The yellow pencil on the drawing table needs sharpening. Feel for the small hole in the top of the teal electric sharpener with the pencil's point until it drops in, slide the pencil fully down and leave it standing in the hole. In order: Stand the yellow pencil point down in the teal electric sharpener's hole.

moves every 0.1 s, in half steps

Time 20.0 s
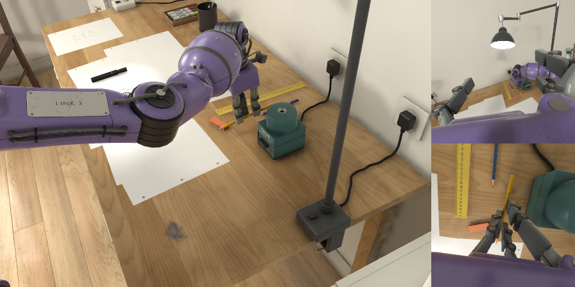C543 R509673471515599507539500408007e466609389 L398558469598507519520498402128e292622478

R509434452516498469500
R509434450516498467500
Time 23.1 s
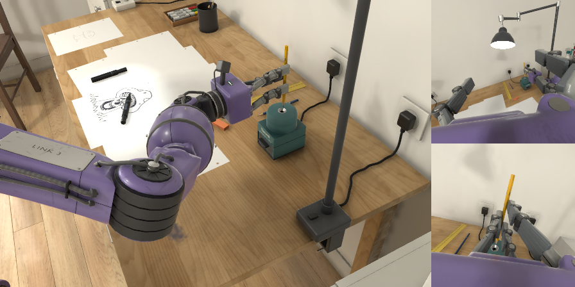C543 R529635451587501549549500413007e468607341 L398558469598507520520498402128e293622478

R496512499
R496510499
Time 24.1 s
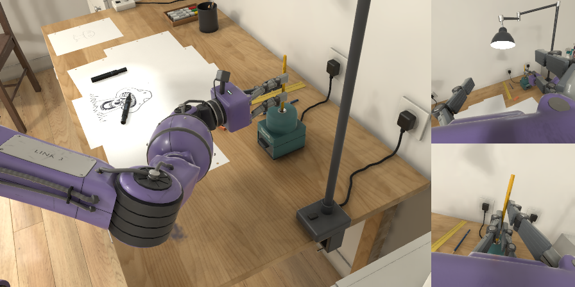C543 R528641451587500549549500413007e467611342 L398558469598507520520498402128e293622478

R500510500
R500510500
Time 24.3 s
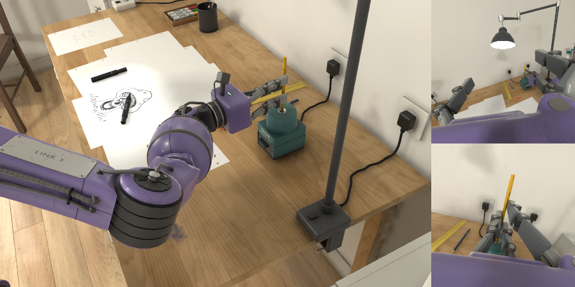C543 R528642451587500549549500413007e467612342 L398558469598507520520498402128e293622478

R500510500
R500510500
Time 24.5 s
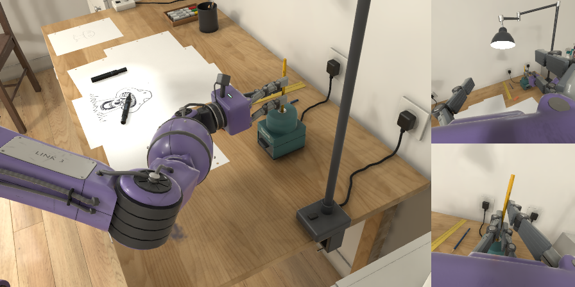C543 R528643451587500549549500413007e466613342 L398558469598507520520498402128e293622478

R500510500
R500514500
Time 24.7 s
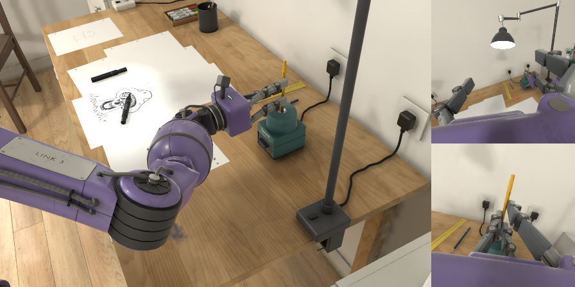C543 R528644451587500549549500413007e466614342 L398558469598507520520498402128e293622478

R500512500
R500510500
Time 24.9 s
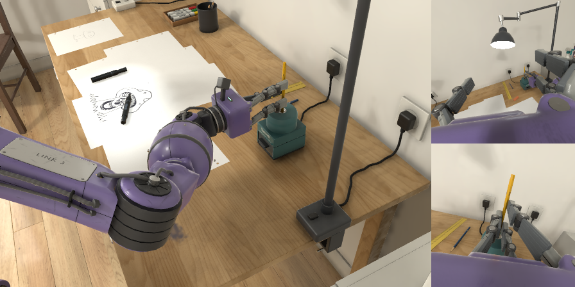C543 R528645451587500549549500413007e466615342 L398558469598507520520498402128e293622478

R500510500
R500510500
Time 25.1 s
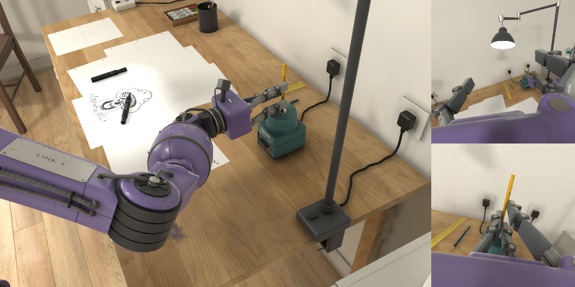C543 R528646451587501549549500413007e466615343 L398558469598507520520498402128e293622478

R500508500
R500506500
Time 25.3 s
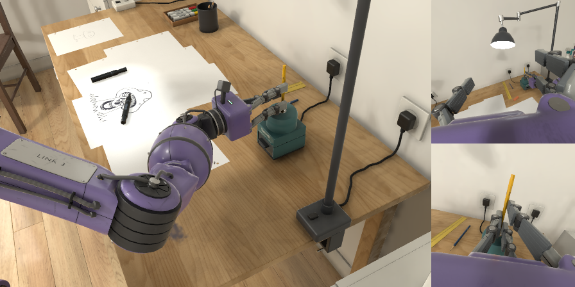C543 R528647451587500549549500413007e465616343 L398558469598507520520498402128e293622478

R500504500
R500504500
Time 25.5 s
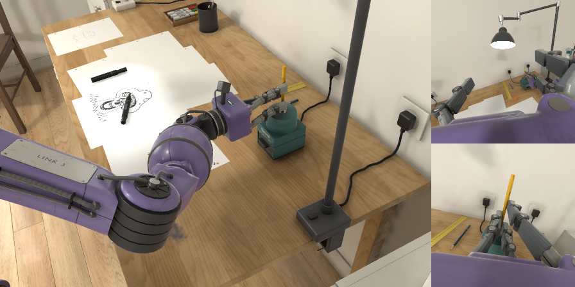C543 R528648451587500549549500413007e465617343 L398558469598507520520498402128e293622478

R500504500
R500504500
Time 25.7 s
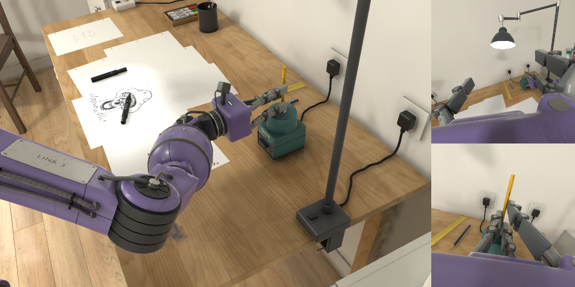C543 R528648451587500549549500413007e465617343 L398558469598507520520498402128e293622478

R500504500
R500506500
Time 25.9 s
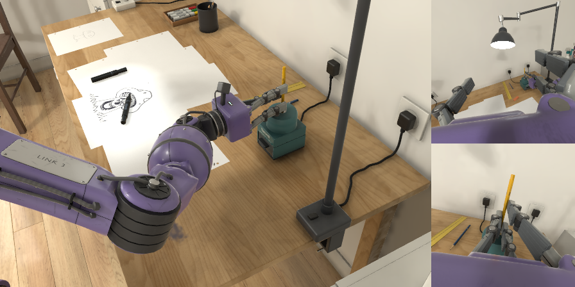C543 R528648451587500549549500413007e465617343 L398558469598507520520498402128e293622478

hold
hold
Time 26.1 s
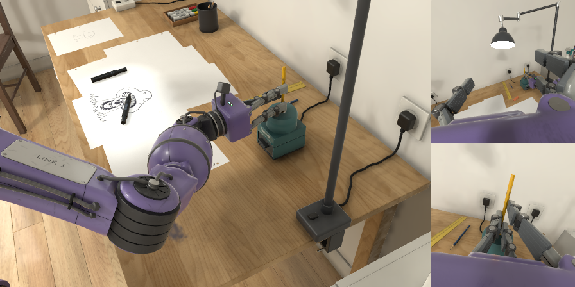C543 R528648451587500549549500413007e465617343 L397558469598507520520498402128e293622478

R500504500500498500500
R500502500500498500521
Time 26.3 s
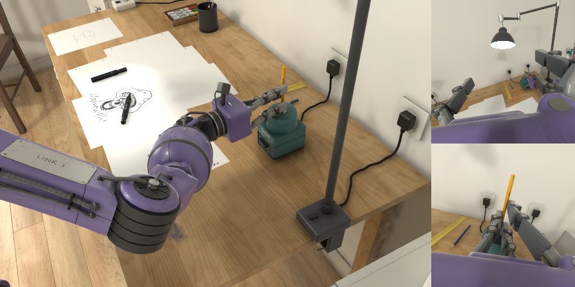C543 R528648451587500550550500413007e465617343 L398558469598507520520498402128e293622478

R500500500500500500500
hold
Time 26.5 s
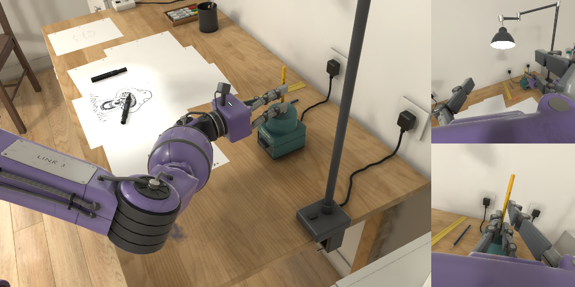C543 R528648451587500550550500413016e465617343 L398558469598507520520498402128e293622478

R500500500
hold
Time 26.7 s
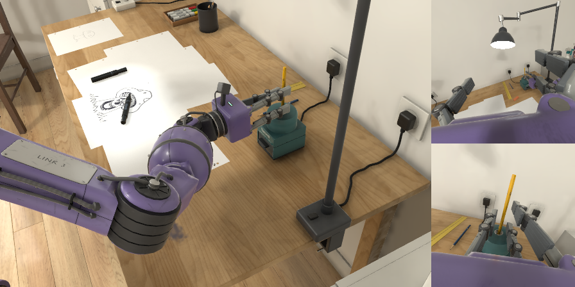C543 R528648451587500550550500413028e465617343 L398558469598507520520498402128e293622478

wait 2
R498500499
R493500496500500500507
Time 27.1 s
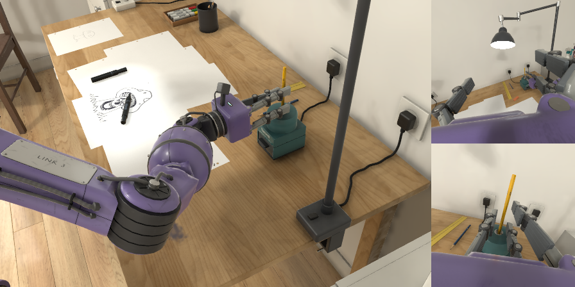C543 R528648451587500550550500413028e465617343 L398558469598507520520498402128e293622478

R481500488
R470498482499500502519
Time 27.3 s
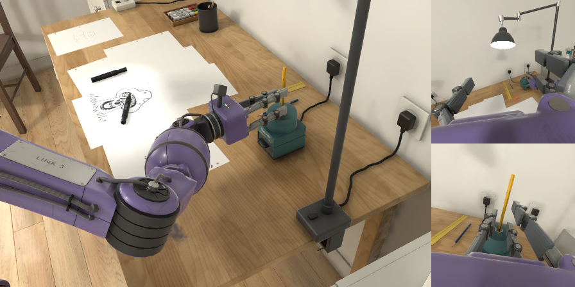C543 R525648449587500550550500413028e465617341 L398558469598507520520498402128e293622478

R461494477496500505500
R456490474495500509531
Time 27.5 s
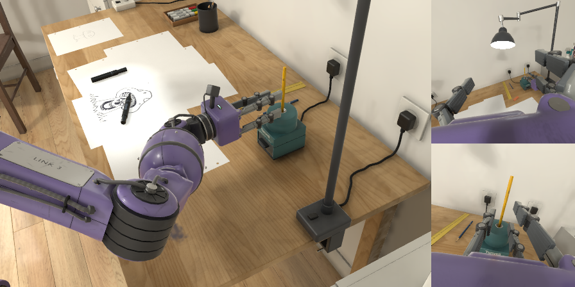C543 R521647446587503550550500413043e465615339 L398558469598507520520498402128e293622478

R458484474491500516500
R461478477487500523520
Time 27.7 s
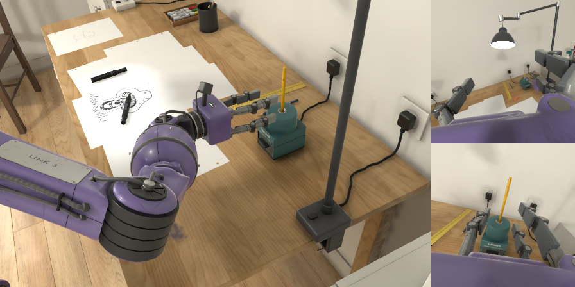C543 R516645444586511549550500413061e466610335 L398558469598507520520498402128e293622478

R461476477483500528500
R461476477482500530511
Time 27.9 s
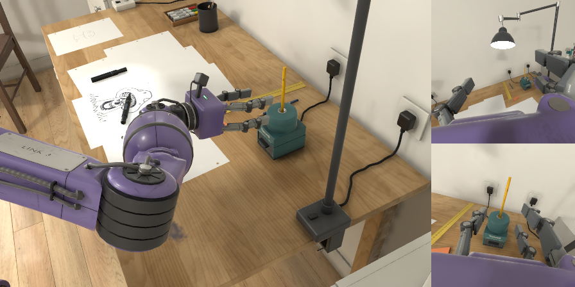C543 R512643441584524548550500413074e468601333 L398558469598507520520498402128e293622478

R462474480483502528500
R462476480483502528500
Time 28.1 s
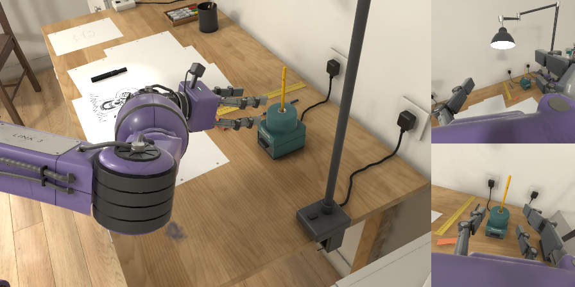C543 R507640439581536546549500413077e469590332 L398558469598507520520498402128e293622478

R465480483486500525500
R473484485488500519500
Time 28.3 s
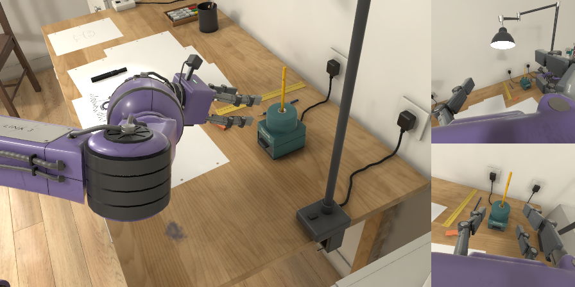C543 R504638437577545544550500413077e469583332 L398558469598507520520498402128e293622478

R484488491492500512500
R492494498496500507500
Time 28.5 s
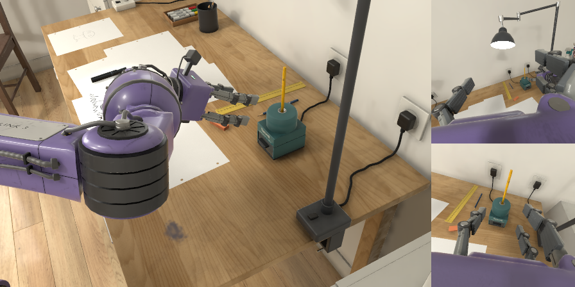C543 R502637436575549543550500413077e469580331 L398558469598507520520498402128e293622478

R498498499
hold
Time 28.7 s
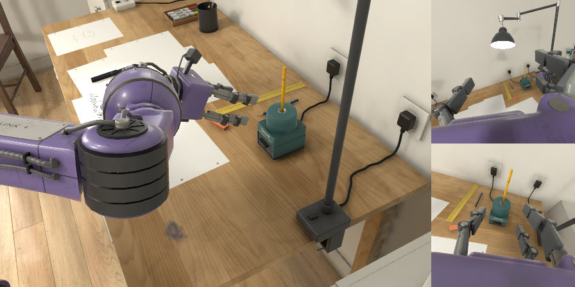C543 R502637436575550543550500413077e469580331 L398558469598507520520498402128e293622478

hold
hold
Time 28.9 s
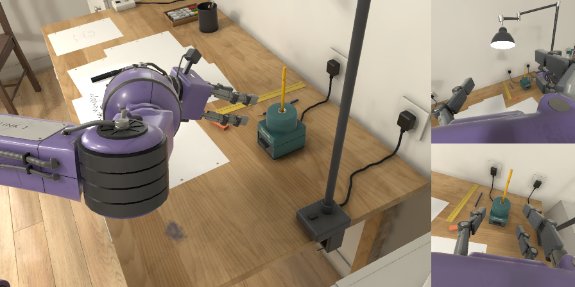C543 R502637436575550543550500413077e469580331 L398558469598507520520498402128e293622478

hold
hold
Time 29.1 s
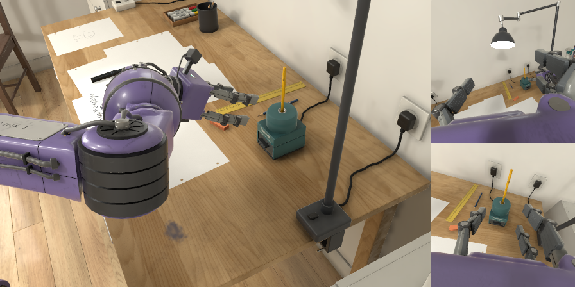C543 R502637436575550543550500413077e469580331 L398558469598507520520498402128e293622478

hold
hold
